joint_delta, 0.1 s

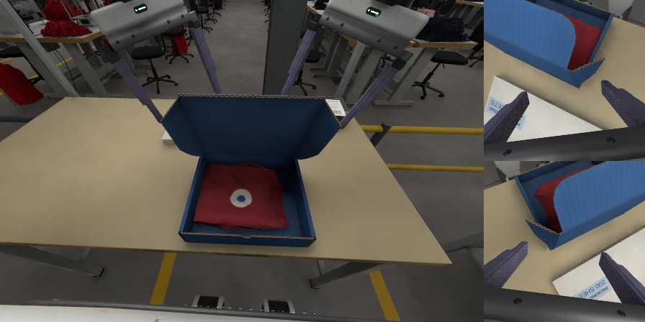R joints 110 35 -84 81 -62 99 -96, 480 -132 1066, -6 28 -96, 53 82 21, 125. L joints 113 36 -88 82 -60 97 -97, 480 136 1067, -5 -28 -96, -53 82 -21, 126. Torso joints 291. Base. Head 3 49. Camera 148 4 1257, 66 3 -75, 5 -100 0

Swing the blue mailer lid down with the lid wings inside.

R504499497525502517507500 L503500498522503520500500 B500500500 E501500
